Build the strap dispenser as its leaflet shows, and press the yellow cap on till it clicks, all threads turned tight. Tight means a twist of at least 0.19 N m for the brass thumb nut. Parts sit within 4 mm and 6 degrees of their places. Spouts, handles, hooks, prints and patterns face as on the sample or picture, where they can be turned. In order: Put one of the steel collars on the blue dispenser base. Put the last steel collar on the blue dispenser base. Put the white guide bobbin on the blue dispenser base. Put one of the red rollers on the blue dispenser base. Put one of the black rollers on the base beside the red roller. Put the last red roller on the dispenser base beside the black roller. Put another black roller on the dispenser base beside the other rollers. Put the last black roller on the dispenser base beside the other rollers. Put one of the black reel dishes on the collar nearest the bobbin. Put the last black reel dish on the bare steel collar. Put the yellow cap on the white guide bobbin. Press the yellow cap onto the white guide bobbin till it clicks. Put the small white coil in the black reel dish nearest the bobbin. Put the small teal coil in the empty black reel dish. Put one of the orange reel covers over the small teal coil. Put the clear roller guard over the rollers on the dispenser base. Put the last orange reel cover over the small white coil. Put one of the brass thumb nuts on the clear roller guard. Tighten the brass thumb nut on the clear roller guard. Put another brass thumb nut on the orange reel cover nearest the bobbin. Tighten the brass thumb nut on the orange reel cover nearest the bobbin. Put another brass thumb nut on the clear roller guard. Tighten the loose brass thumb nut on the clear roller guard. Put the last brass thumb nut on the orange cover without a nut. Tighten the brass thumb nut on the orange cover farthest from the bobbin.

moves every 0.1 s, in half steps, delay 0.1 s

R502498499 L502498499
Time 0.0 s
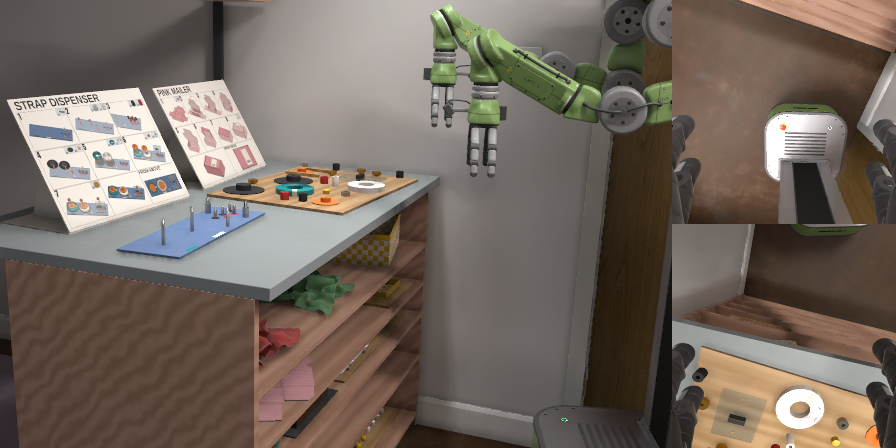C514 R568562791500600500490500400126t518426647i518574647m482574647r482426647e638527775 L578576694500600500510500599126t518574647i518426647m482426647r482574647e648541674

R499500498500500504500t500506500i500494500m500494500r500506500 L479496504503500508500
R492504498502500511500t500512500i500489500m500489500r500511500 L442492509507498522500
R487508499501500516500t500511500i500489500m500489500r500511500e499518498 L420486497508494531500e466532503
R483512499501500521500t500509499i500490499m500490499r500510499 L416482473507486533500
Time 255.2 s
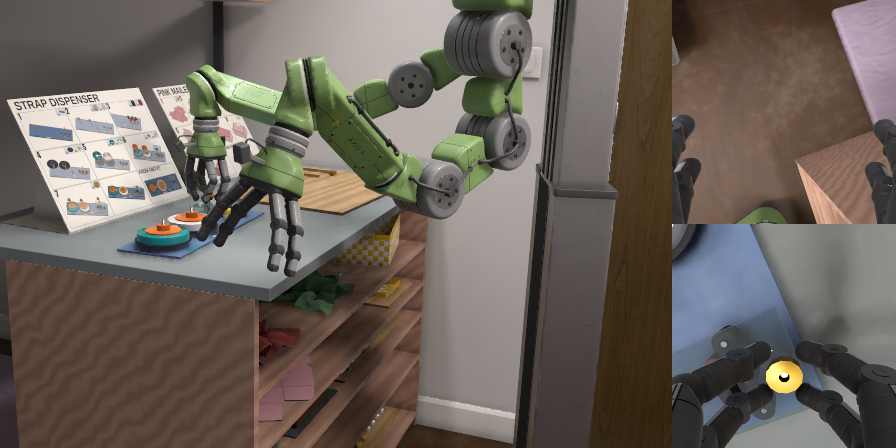C514 R423601708500600500422500562017t519483647i518516646m482516646r482483646e499550703 L467580524467591474425492566126t518574647i518426647m482426647r482574647e537567580

R504498502501434502500
R503498501500406500500
R503498501500394500500
R504498502500390500500
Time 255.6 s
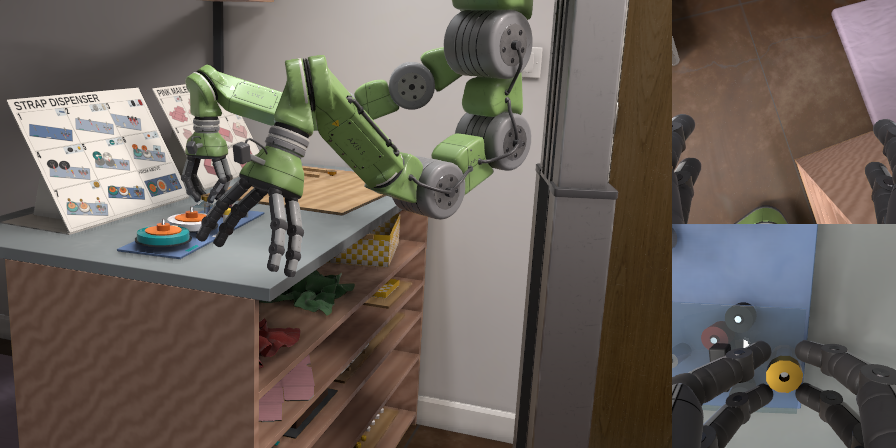C514 R423601708500600500400500504017t519483647i518516646m482516646r482483646e500550703 L467580524467591474425492566126t518574647i518426647m482426647r482574647e537567580

R504500502500390500500
R503498501500390500500
R503498501500390500500
R503498501500390500500
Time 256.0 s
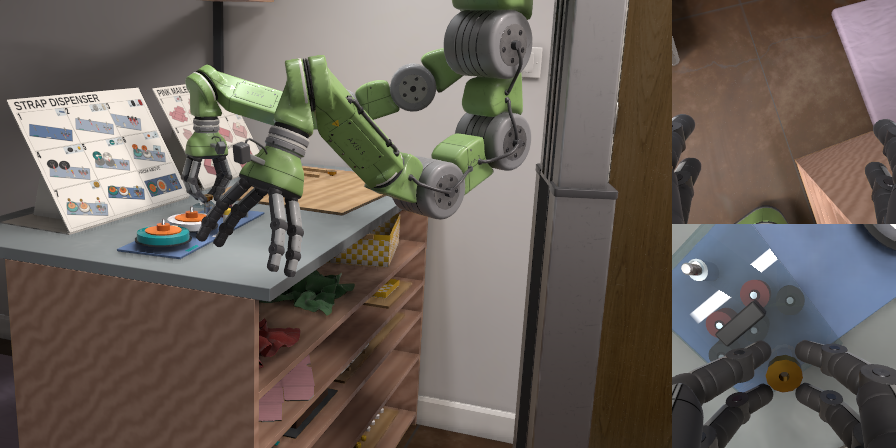C514 R423601708500600500431500428017t519483647i518516646m482516646r482483646e500549703 L467580524467591474425492566126t518574647i518426647m482426647r482574647e537567580

R503498501500390500500
R504498502500392500500
R504498502500390500500
R503498501500390500500
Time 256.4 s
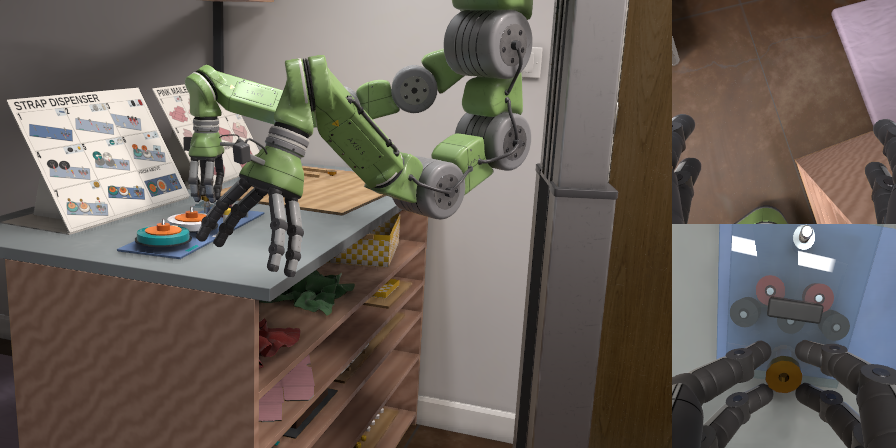C514 R423601708500600500507500400017t519483647i518516646m482516646r482483646e500547703 L467580524467591474425492566126t518574647i518426647m482426647r482574647e537567580

R503498501500390500500
R503498501500392500500
R503498501500392500500
R503498501498390501500
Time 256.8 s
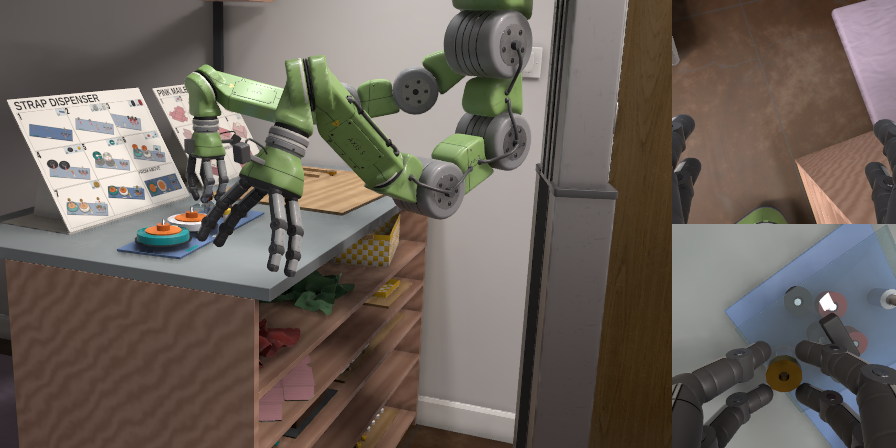C514 R423601708501600500578499438017t519483647i518516646m482516646r482483646e500545703 L467580524467591474425492566126t518574647i518426647m482426647r482574647e537567580

R504498502498390501500
R504498502501390502500
R503500501500390500500
R503498501500390500500
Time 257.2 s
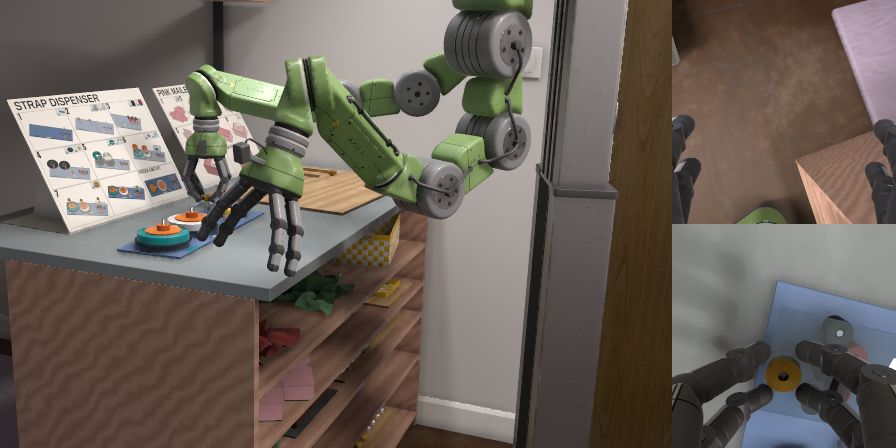C514 R423601708501600500599499516017t519483647i518516646m482516646r482483646e500543703 L467580524467591474425492566126t518574647i518426647m482426647r482574647e537567580

R503496501500390500500
R504500502500390500500
R504498502500392500500
R503498501498392501500t500503500i500498500m500498500r500502500
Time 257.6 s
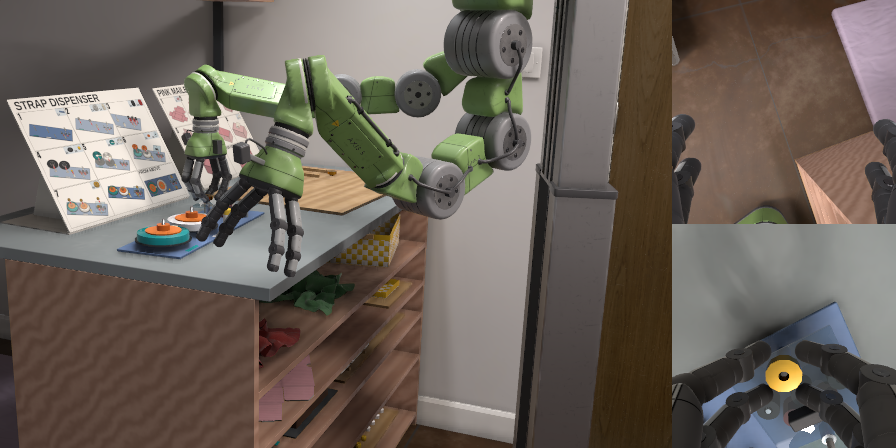C514 R423601708501600501554499584017t519483647i518516646m482516646r482483646e500540703 L467580524467591474425492566126t518574647i518426647m482426647r482574647e537567580

R503498501498390501500t500505500i500496500m500496500r500504500
R504500502500398500500t500505500i500496500r500504500
R503498501500436500500t500505500i500495500m500496500r500504500
R503498501500486500500t500505500i500495500m500496500r500505500
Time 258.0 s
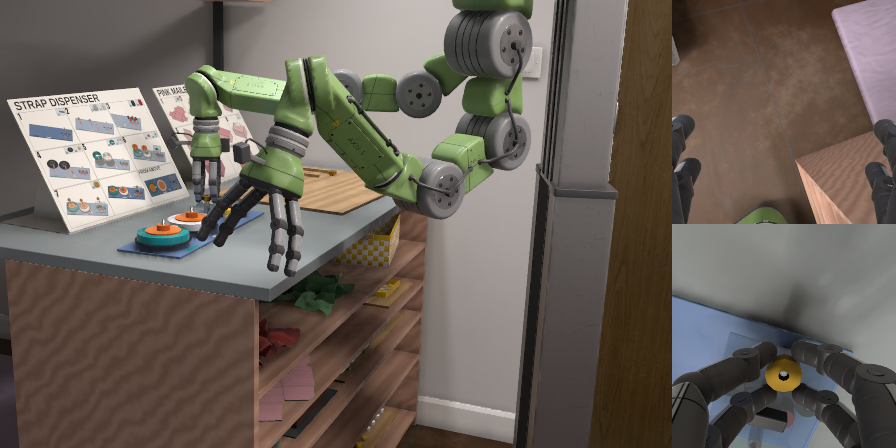C514 R423601708500600500489500599007t519489647i518512647m482513646r482487646e500538703 L467580524467591474425492566126t518574647i518426647m482426647r482574647e537567580

R503498501500544500500t500505500i500495500m500496500
R503498501500588500500t500505500i500495500m500496500r500505500
R504500502500606500500t500500499i500495500m500496500r500505500
R504500502501610502500t500499499m500501500r500505500
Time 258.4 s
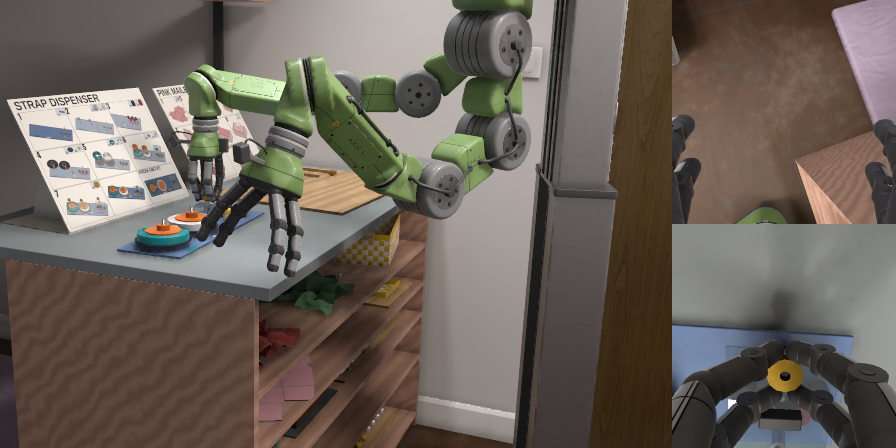C514 R423601708500600500541500591000t519493647i518508647m482509647r482491647e500540703 L467580524467591474425492566126t518574647i518426647m482426647r482574647e537567580

R504500502500610500500t500505498i500495498m500496498r500504498
R503500501500610500500t500510497i500492496m500491496r500508496
R503500501500610500500t500512495i500487493m500486494r500513493
R503498501500610500500
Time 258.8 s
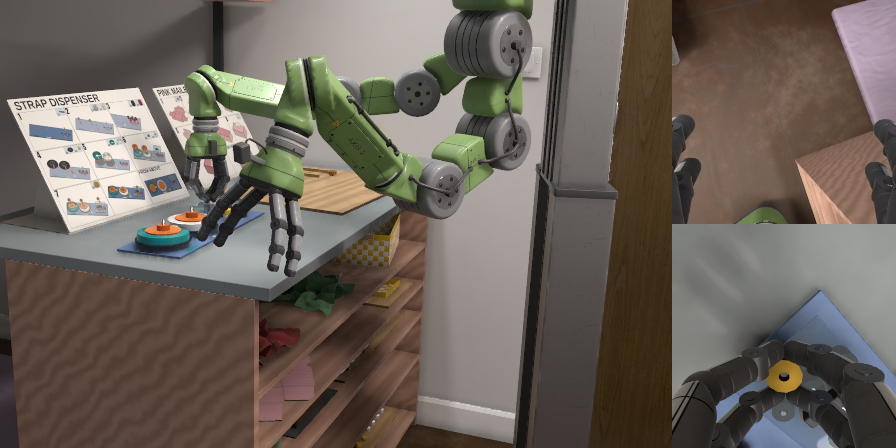C514 R423601708501600500595499531000t519495646i518507647m482507646r482493646e500543703 L467580524467591474425492566126t518574647i518426647m482426647r482574647e537567580

R504498502500610500500
R504498502500610500500
R506498501500610500500
R504498502500610500500
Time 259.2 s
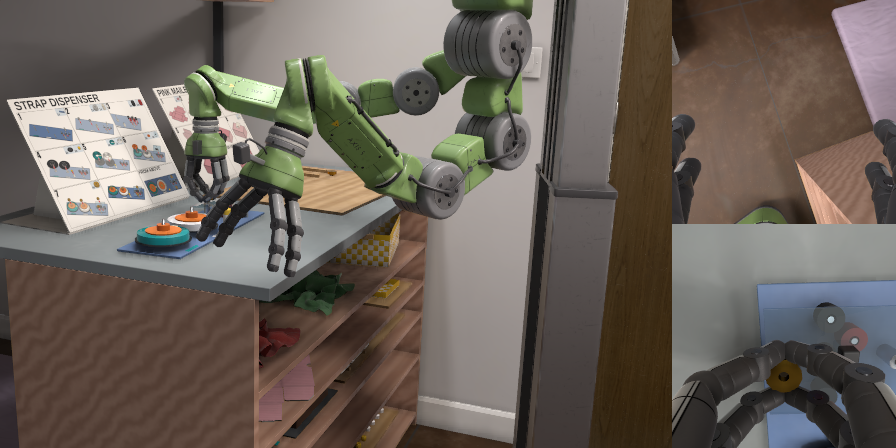C514 R423601708501600500587499450000t519498645i518504645m482506645r482494645e500546703 L467580524467591474425492566126t518574647i518426647m482426647r482574647e537567580

R503496501501608502500
R501496502500610500500
R502498503500610500500
R504498502500610500500
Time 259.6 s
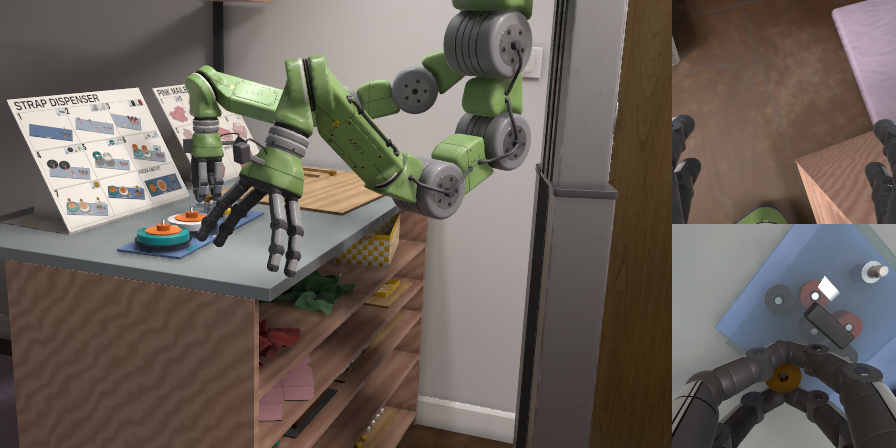C514 R423601708500600500522500402000t519498645i518504645m482506645r482495645e500548703 L467580524467591474425492566126t518574647i518426647m482426647r482574647e537567580

R503496501500610500500
R504496502500610500500
R504498502500610500500
R504498502500610500500
